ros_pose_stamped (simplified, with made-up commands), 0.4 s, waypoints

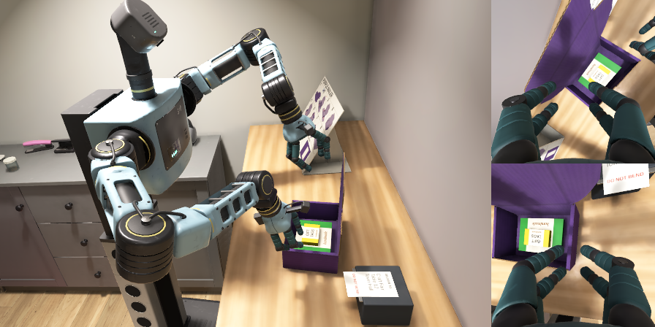R 449 -134 984, 35 23 -91, 5 -97 -22, 22, tips 19 -20 131, 19 18 130, -19 19 130, -19 -18 130. L 496 35 1127, 42 -4 -91, -78 -52 -34, 45, tips 19 29 131, 19 -32 131, -19 -31 131, -19 34 132. Base. Camera 526 -848 1643, -21 84 -51, 98 19 -9
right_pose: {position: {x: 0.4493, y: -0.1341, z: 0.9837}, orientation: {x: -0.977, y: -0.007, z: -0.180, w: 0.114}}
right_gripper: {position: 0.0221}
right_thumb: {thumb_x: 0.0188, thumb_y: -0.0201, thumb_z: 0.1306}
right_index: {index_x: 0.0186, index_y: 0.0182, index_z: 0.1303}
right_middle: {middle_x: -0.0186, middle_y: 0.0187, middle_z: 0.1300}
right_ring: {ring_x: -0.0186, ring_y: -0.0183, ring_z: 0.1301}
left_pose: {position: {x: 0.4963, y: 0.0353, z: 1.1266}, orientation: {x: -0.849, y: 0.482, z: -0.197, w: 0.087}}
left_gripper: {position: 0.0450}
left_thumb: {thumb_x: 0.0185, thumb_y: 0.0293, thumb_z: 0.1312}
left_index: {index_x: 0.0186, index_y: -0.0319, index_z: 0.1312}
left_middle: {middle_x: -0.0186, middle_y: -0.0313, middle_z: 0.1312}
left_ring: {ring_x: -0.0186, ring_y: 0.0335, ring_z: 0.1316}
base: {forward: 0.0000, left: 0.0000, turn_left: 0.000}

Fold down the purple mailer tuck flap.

right_pose: {position: {x: 0.4568, y: -0.1115, z: 0.9270}, orientation: {x: -0.973, y: -0.010, z: -0.193, w: 0.127}}
right_gripper: {position: 0.0255}
right_thumb: {thumb_x: 0.0188, thumb_y: -0.0207, thumb_z: 0.1313}
right_index: {index_x: 0.0186, index_y: 0.0209, index_z: 0.1311}
right_middle: {middle_x: -0.0186, middle_y: 0.0213, middle_z: 0.1307}
right_ring: {ring_x: -0.0186, ring_y: -0.0207, ring_z: 0.1308}
left_pose: {position: {x: 0.5563, y: 0.0115, z: 1.1505}, orientation: {x: -0.698, y: 0.690, z: -0.143, w: 0.129}}
left_gripper: {position: 0.0267}
left_thumb: {thumb_x: 0.0185, thumb_y: 0.0216, thumb_z: 0.1312}
left_index: {index_x: 0.0186, index_y: -0.0212, index_z: 0.1308}
left_middle: {middle_x: -0.0186, middle_y: -0.0205, middle_z: 0.1307}
left_ring: {ring_x: -0.0186, ring_y: 0.0217, ring_z: 0.1307}
